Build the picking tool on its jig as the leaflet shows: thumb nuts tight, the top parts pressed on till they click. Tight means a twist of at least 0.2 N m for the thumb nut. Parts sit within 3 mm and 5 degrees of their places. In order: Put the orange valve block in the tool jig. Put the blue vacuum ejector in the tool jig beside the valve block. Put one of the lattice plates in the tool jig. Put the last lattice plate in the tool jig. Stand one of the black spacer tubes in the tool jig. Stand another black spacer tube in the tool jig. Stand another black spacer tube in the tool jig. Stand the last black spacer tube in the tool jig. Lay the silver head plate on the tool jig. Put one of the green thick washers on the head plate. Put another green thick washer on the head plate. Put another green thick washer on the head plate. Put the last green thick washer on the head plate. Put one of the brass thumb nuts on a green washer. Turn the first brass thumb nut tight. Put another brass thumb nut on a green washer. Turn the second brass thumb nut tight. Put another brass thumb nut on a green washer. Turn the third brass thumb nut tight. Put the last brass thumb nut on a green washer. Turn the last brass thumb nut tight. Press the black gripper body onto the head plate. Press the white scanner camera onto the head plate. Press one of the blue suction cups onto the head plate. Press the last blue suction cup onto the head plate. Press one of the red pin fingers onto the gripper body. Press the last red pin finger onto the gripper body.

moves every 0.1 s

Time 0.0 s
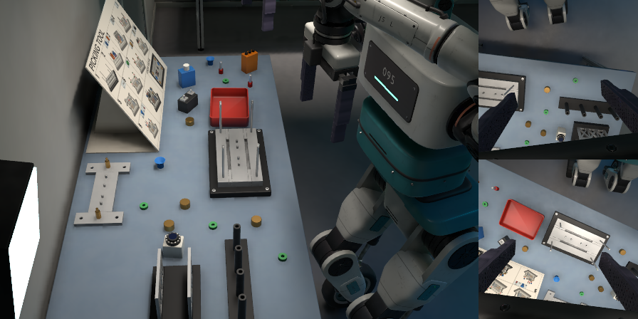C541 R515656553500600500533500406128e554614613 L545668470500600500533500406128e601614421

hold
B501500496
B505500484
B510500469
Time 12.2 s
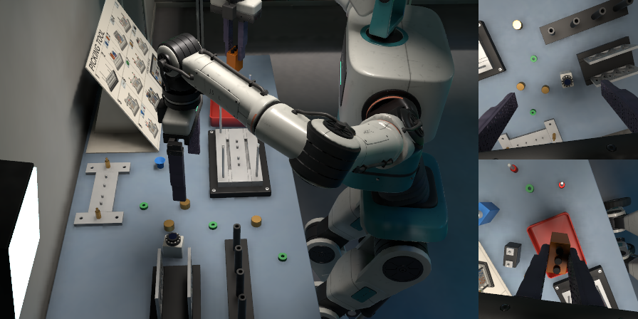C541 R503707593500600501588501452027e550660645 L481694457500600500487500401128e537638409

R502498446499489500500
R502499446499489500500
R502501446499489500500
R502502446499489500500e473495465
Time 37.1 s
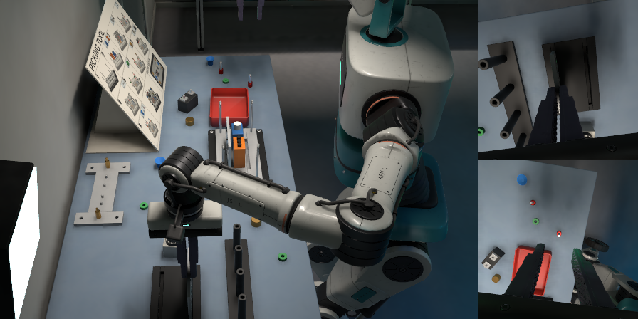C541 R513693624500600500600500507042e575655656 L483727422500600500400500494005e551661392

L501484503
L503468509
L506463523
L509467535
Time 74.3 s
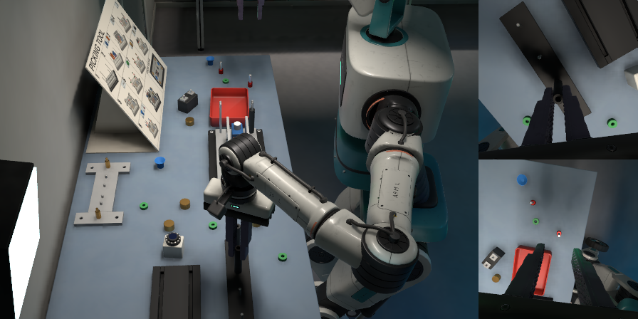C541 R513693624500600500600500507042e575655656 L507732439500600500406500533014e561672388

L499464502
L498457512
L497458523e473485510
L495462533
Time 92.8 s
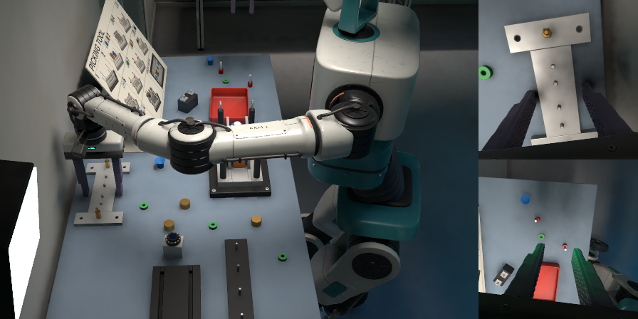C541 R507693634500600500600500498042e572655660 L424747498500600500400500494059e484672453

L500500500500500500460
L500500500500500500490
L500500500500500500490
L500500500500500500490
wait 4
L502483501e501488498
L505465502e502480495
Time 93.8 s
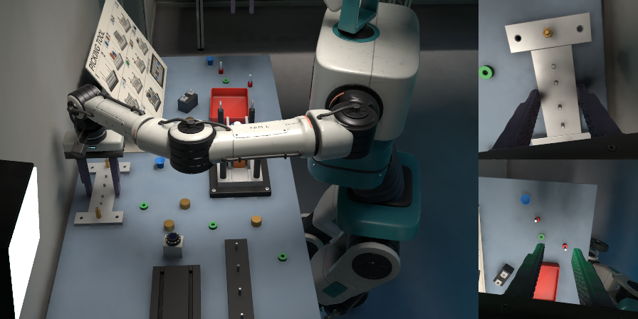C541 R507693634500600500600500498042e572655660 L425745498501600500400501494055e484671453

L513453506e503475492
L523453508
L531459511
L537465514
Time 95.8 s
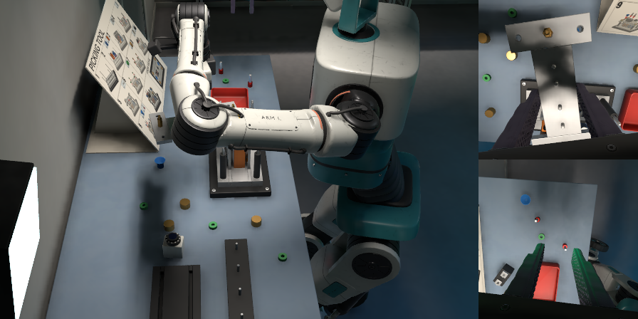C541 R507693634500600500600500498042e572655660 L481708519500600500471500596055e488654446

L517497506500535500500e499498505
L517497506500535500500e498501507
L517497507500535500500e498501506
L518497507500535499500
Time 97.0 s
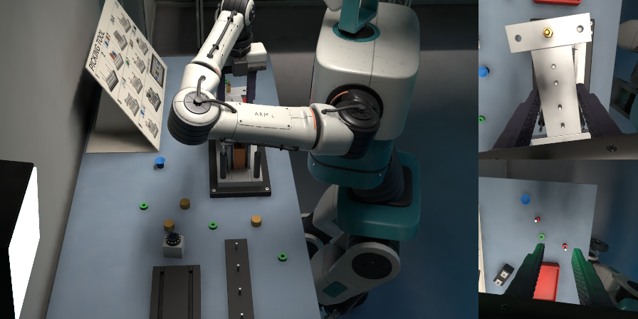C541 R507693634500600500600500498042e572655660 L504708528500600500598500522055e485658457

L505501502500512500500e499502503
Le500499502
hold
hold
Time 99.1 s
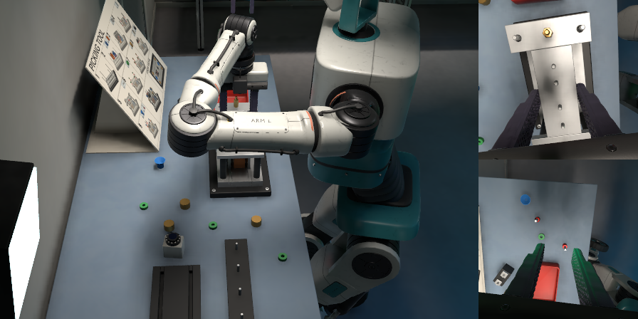C541 R507693634500600500600500498042e572655660 L506719528500600500600500507055e484665457

hold
hold
hold
hold
L500495499500498500472
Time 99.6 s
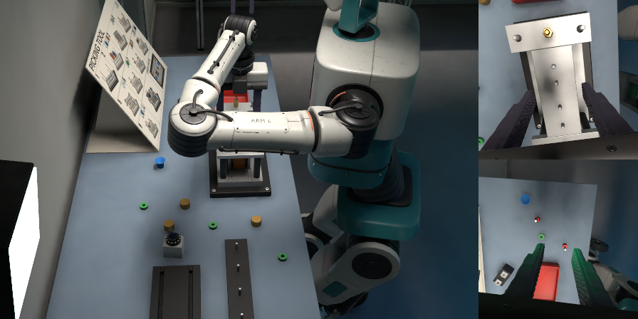C541 R507693634500600500600500498042e572655660 L506719528500600500600500507071e484665457

L498481498500494500500
L492473494500490500500
L481479486500486500500
L471489479500483500500
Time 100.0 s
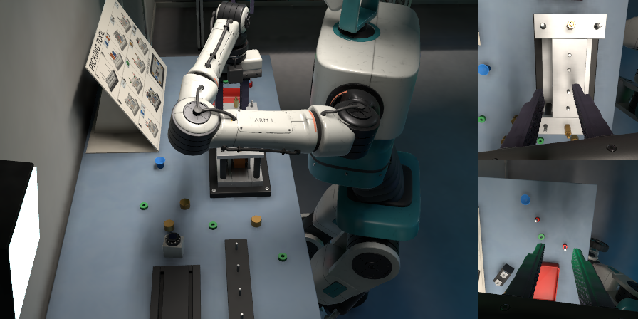C541 R508693634500600500600500498042e572655660 L500710524500600500597500525043e485661454

L467499477500482500500
L467508476499481500500
L467513476499481500500
L468515477500482500500e508507476
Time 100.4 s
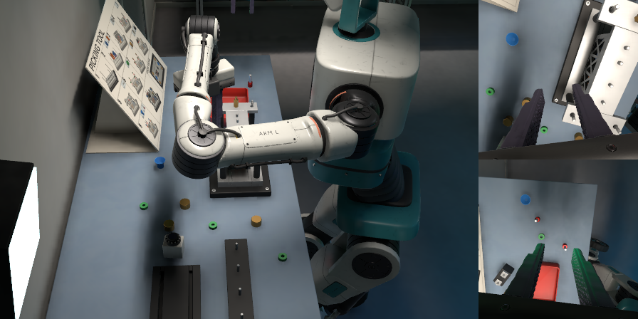C541 R507693634500600500600500498042e572655660 L485714513501600500586499552043e488664442

L469517478500482501500
L469518478500482501500
L469519478500482500500
L469520478500483500500
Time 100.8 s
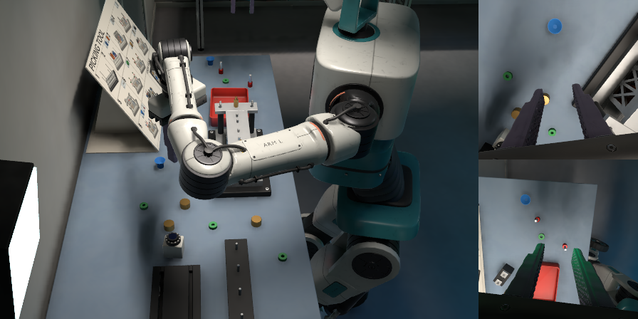C541 R507693634500600500600500498042e572655660 L471722503501600500568499574043e491668433

L468523478499486501500
L467525477499491501500
L466528476500496501500
L467528476
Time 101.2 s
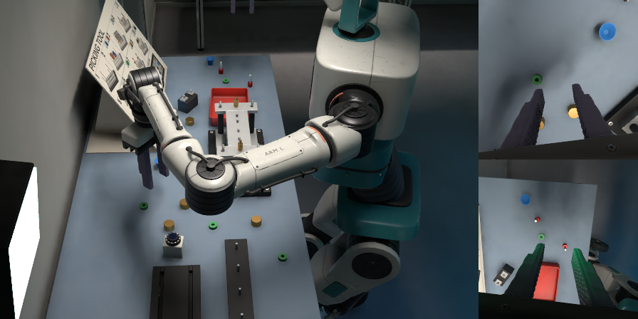C541 R507693634500600500600500498042e572655660 L458732494501600500559500581043e494673429

L474525481e503505495
L483519488e502503497
L492509495
L498502499
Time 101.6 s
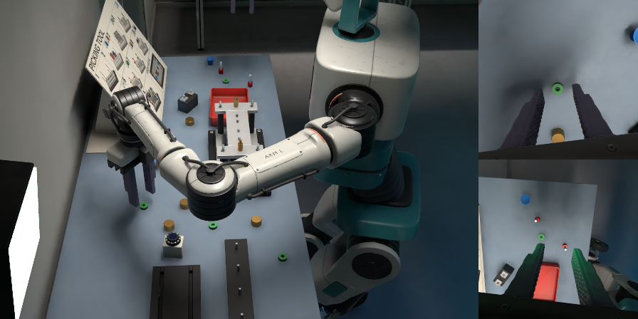C541 R507693634500600500600500498042e572655660 L450741488500600500559500581043e494675427

hold
hold
hold
L500508500
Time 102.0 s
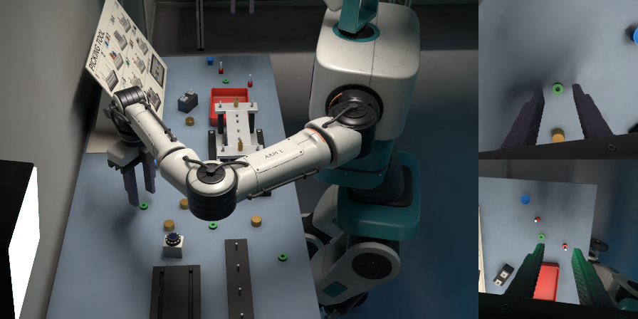C541 R507693634500600500600500498042e572655660 L450741488500600500559500581043e494675427

L500515499
L500516499
L500512500
L500507500
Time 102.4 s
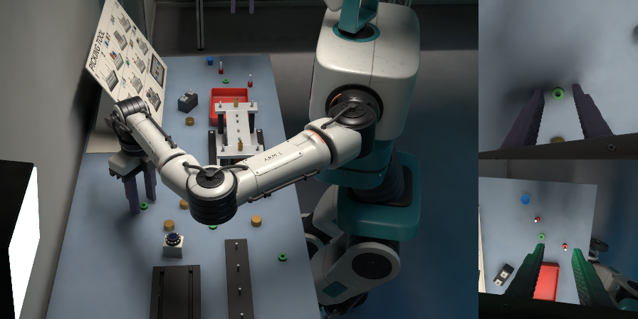C541 R507693634500600500600500498042e572655660 L450747488500600500559500581043e494678427

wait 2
L500500500500500500460
L500500500500500500460
L500500500500500500460
hold
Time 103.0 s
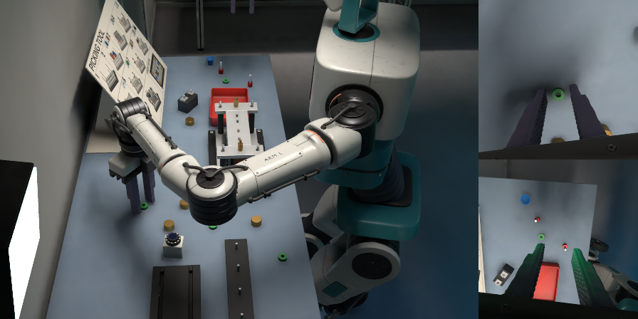C541 R507693634500600500600500498042e572655660 L450747488500600500559500581024e495678427

L500500500500500500475
hold
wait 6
L506487508
L513474518
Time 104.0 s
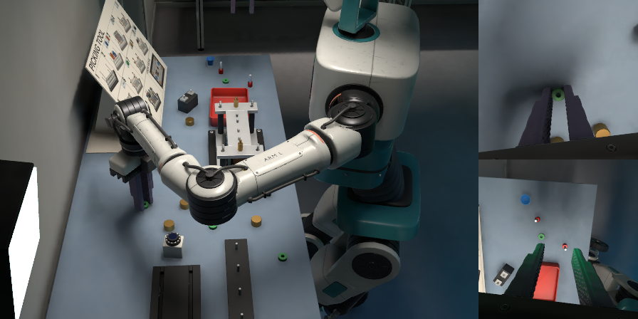C541 R507693634500600500600500498042e572655660 L450747488500600500559500581018e494678428

L519470528
L525473535
L527474537
Re499500500 L527475538e489487524
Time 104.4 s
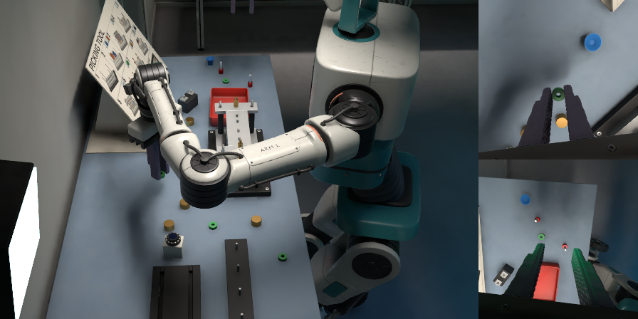C541 R507693634500600500600500498042e572655660 L461732504499600500559501581018e490673435

L527476538e489485527
L528477538
L528478538
L528478539
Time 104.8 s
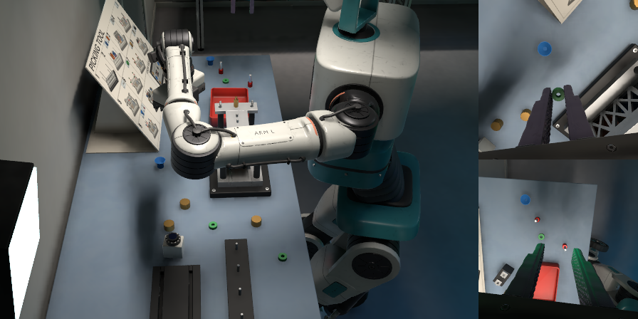C541 R507693634500600500600500498042e571655660 L473722521499600500559501581018e486667448

L528478539
L528478539
L528479540e499481539
L528482539e503473537
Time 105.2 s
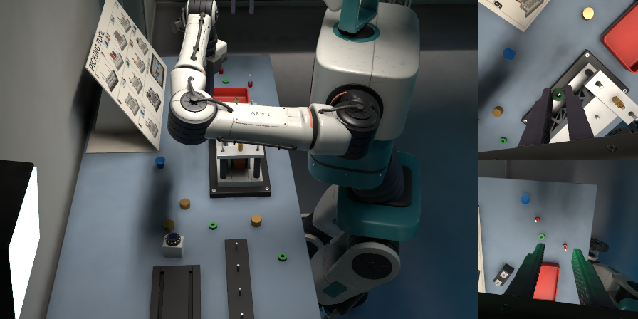C541 R507693634500600500600500498042e571655660 L486712538500600500559501581018e484661465

L524487533e505477531
L518493525e504488524
L509498514
hold
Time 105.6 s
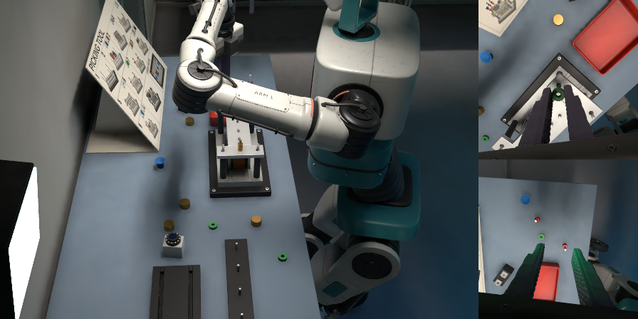C541 R507693634500600500600500498042e572655660 L494708549500600499559501581018e485654476

L500500500
hold
L500501500
L500507500
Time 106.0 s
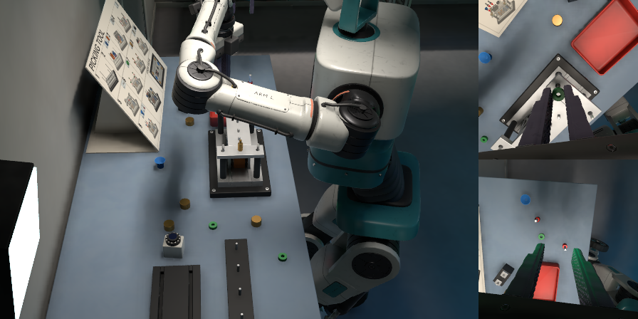C541 R507693634500600500600500498042e572655660 L494709550500600500559500581018e485654476

L500514499
L499514499
L499512500
L500512500
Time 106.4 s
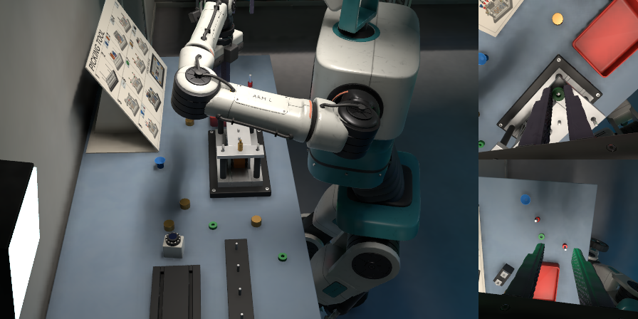C541 R507693634500600500600500498042e572655660 L494714549500600500559500581018e485657476

L501511500
L500506500
L500502500
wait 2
L500500500
hold
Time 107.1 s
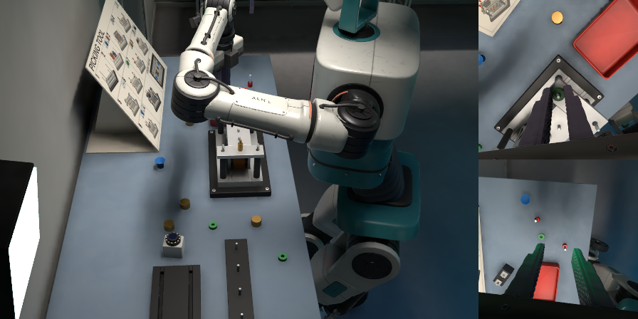C541 R507693634500600500600500498042e572655660 L494717549500600500559500581018e484659475

hold
hold
L500500500500500500513
hold
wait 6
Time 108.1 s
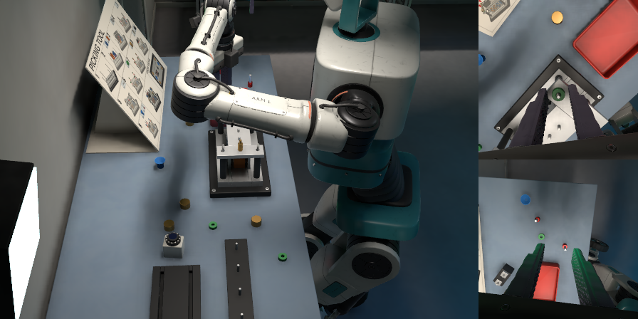C541 R507693634500600500600500498042e572655660 L494717549500600500559500581031e484659475

R498506499 L499495498500499500500
R495521496 L498482493500497500500
R492535493 L495473484500494500500
R489543491 L491474471500491500500
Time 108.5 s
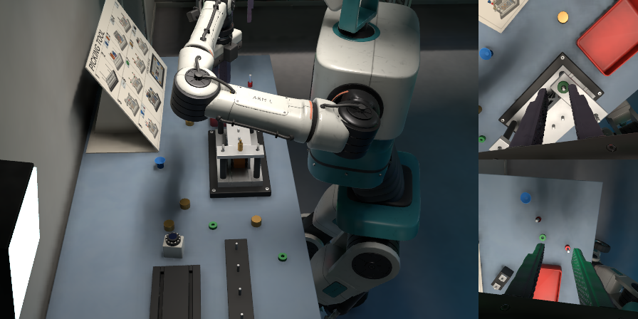C541 R506700633500600500600500498042e571658660 L493712547500600500556500583031e485656472

R487547490 L489478460500489499500e503489460
R487548489 L487482455500488500500e508482455
R488547490 L487485454499488500500e510486455
R489548491 L488487454499489499500e511494457
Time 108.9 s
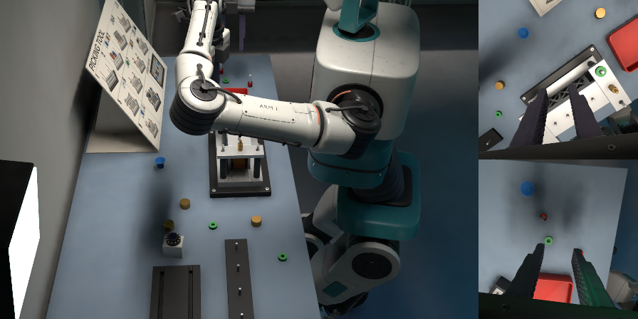C541 R500721628501600500600499498042e567663660 L488702529499600501541500591031e488650453

R490545492 L487488454499489499500e512499458
R492537494 L486489453499489500500e514501460
R495525496 L486490453499489500500e519495460
R498512498 L487492452499488500500e522495461
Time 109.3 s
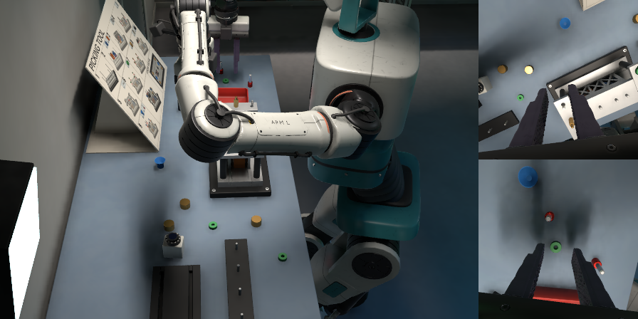C541 R497739625501600500600499498042e562667659 L482697508500600501525500597031e495649434

L487493452499488500500e520502465
L487494453499489500500e519507468
L486494453500489500500e520508471
L486495452500489500500e520508474
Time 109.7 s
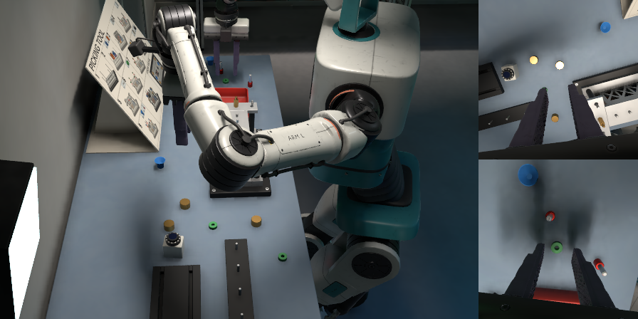C541 R496741625500600500600500498042e563667660 L476694484500600501505499600031e504651419

L487497455499489500500
L490501464499491500500
L493504476499494500500
L497502489
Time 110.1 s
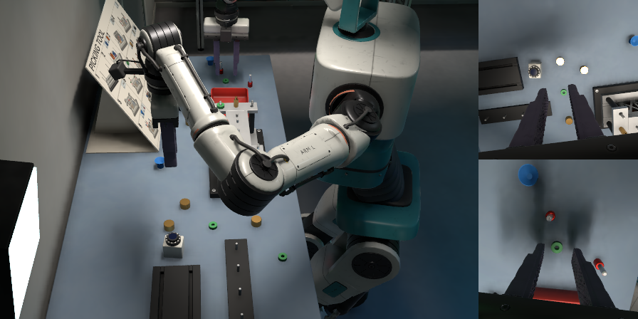C541 R496740625500600500600500498042e563667660 L471694468500600501491499600031e511655411

hold
L500500501
hold
hold
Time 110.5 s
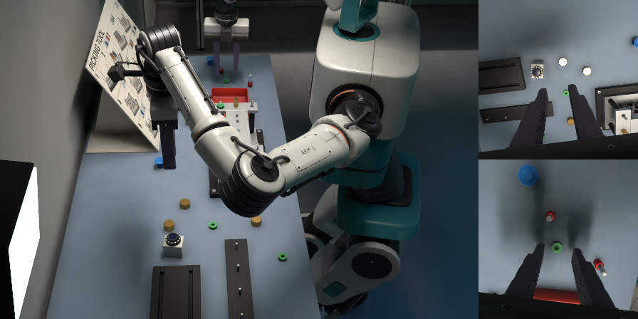C541 R496740625500600500600500498042e563667660 L471694468500600500491500600031e511655411

R499508500
R499515500
R499516500
R500512500
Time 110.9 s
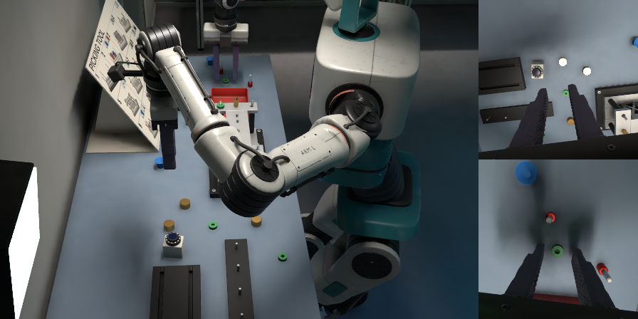C541 R496746625500600500600500498042e562669659 L471694468500600500491500600031e511655411

R500507500
hold
hold
R500500500500500500460
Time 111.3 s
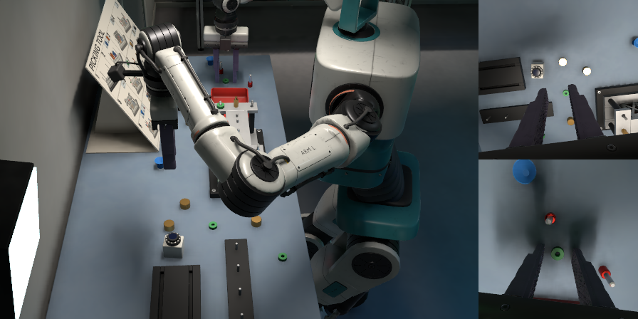C541 R496747625500600500600500498042e562669659 L471694468500600500491500600031e511655411

R500500500500500500460
R500500500500500500460
R500500500500500500470
hold
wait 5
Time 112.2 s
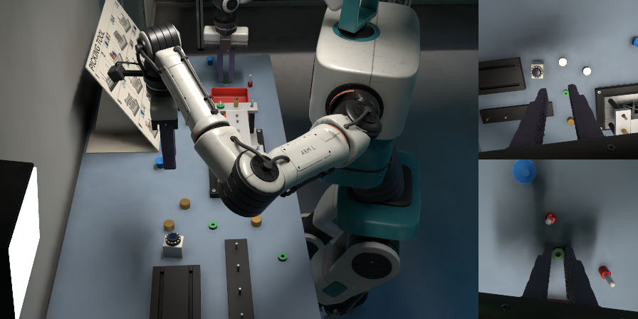C541 R496747625500600500600500498019e562669659 L471694468500600500491500600031e511655411

R503487490
R505474478e496488498
R507470467e491486496
R511472459e487487494
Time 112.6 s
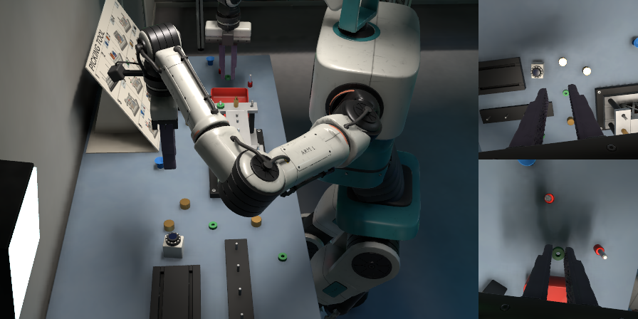C541 R497740618499600500600501498019e560665658 L471694468500600500491500600031e511655411

R511474455e482486491
R511476454
R512476454
R512477454
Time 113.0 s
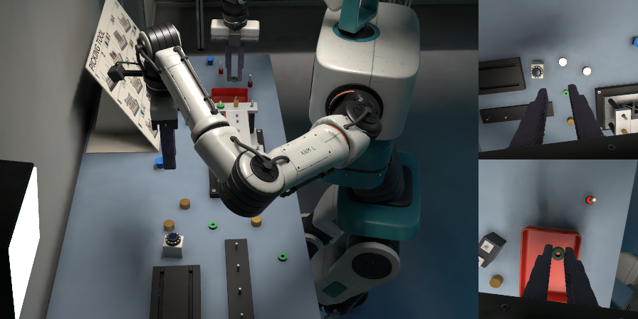C541 R503727596500600501600500498019e551659654 L471694468500600500491500600031e511655411

R511477454
R511478453e473480477
R512479453e474478474
R512479452e474479470
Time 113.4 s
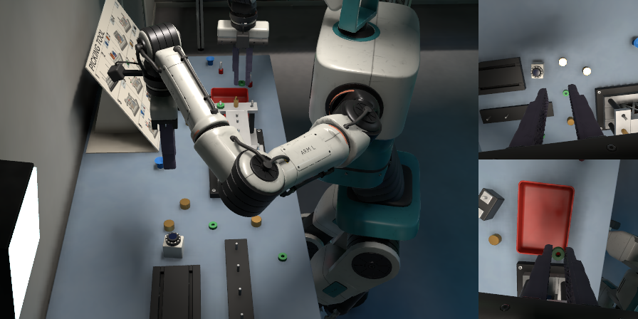C541 R508717575500600501600500498019e539650643 L471694468500600500491500600031e511655411

R512480452e475480467
R511481454
R510487460
R508493469
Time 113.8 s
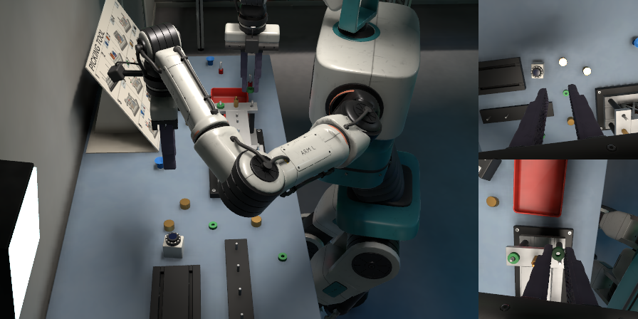C541 R514709555500600501600500498019e528642628 L471694468500600500491500600031e511655411

R504497484
hold
R500500500
hold
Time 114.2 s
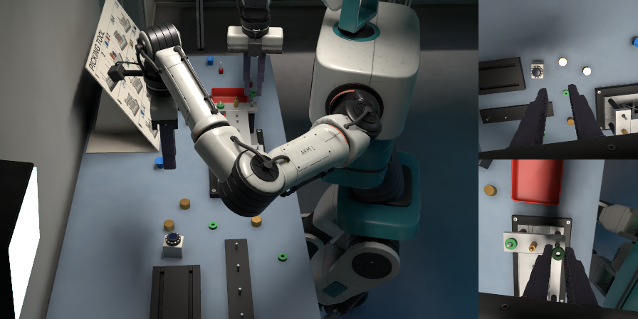C541 R515708551500600500600500498019e527641625 L471694468500600500491500600031e511655411

R500501500
R499507501
R499514501
R499514500
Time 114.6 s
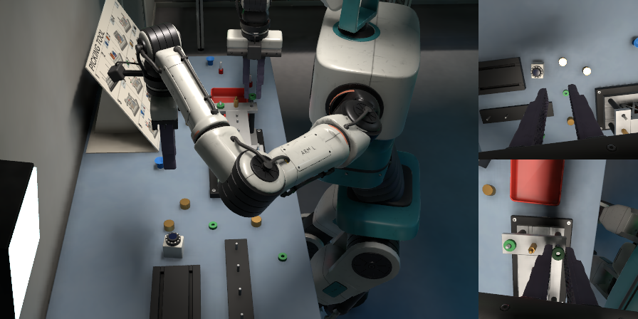C541 R514712551500600500600500498019e526643625 L471694468500600500491500600031e511655411

R500512500
R500511500
R500511500e499502499
R500507500
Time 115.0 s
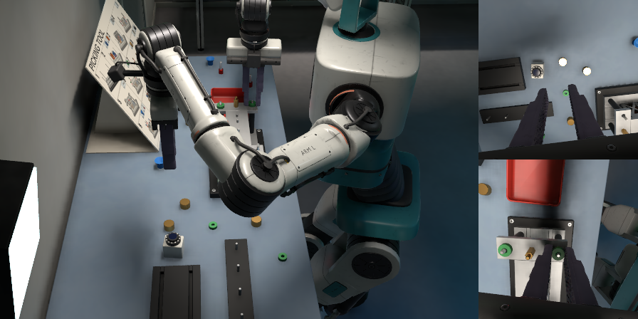C541 R514717551500600500600500498019e525645625 L471694468500600500491500600031e511655411

R500502500
hold
hold
R500501500500500500513
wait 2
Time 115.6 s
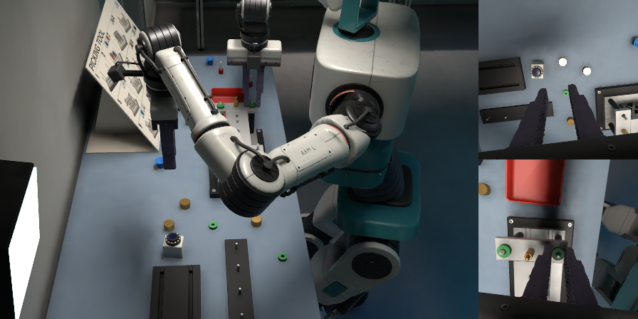C541 R514717551500600500600500498022e525645625 L471694468500600500491500600031e511655411

hold
hold
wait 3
R500493500
R500481500
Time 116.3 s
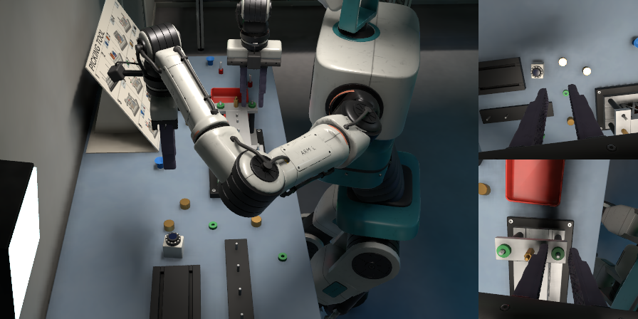C541 R514716551500600500600500498032e525645625 L471694468500600500491500600031e511655411

R500473506
R500472517
R500479522
R500491521
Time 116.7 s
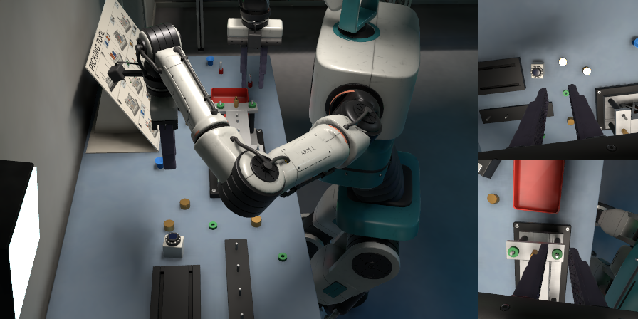C541 R514705557500600500600500498032e531642630 L471694468500600500491500600031e511655411

R501499514
R501501506
hold
hold
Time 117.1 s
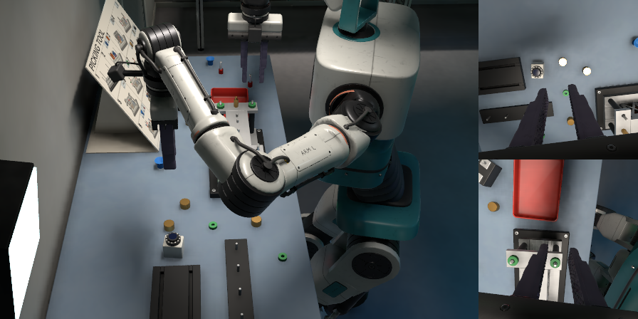C541 R515705561500600500600500498032e533642633 L471694468500600500491500600031e511655411

B499500501
B491500510
B476499526
R502499498 L502499498 B461499542
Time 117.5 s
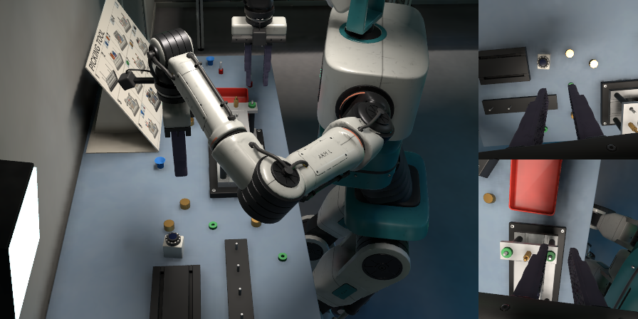C541 R519705556500600500600500503032e533642630 L480694461501600500486500599031e519655407

B452498552
L502499498 B451498554
B456498548
B467499536
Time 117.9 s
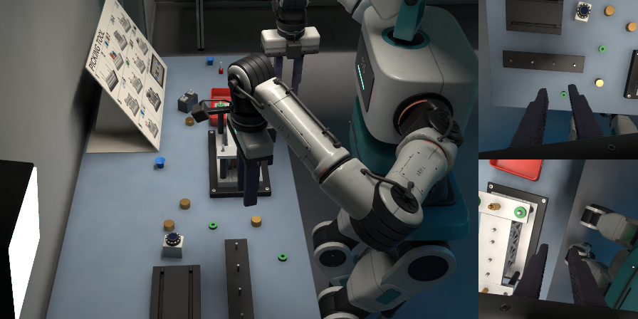C541 R535705542500600500598500518032e538642617 L510694443500600500472500596031e560656395

B483499519
L497501502
hold
hold
